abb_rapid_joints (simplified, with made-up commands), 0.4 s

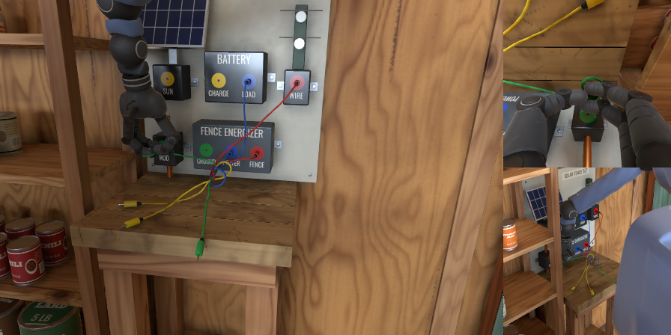R joints 107 2 -121 98 -54 -6 77, 774 174 869, 31 10 -95, -31 95 0, 0, tips 0 -11 159, 15 4 160, -15 0 157. Torso joints 675. Camera 160 -465 1093, 83 48 -29, 50 -86 2
MoveAbsJ [106.9,2.4,-120.9,98.4,-53.9,-6.1,76.9], v10, fine, tool0;
g_MoveTo 0.0;
Set_thumb [0.0,-11.1,158.8];
Set_index [15.2,4.5,160.1];
Set_middle [-15.2,0.0,156.6];
Set_torso [674.8];

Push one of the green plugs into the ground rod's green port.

MoveAbsJ [106.8,2.5,-121.1,97.6,-52.9,-5.5,74.0], v20, fine, tool0;
Set_thumb [0.0,-2.0,152.9];
Set_index [15.2,-4.5,155.1];
Set_middle [-15.2,-2.4,155.3];
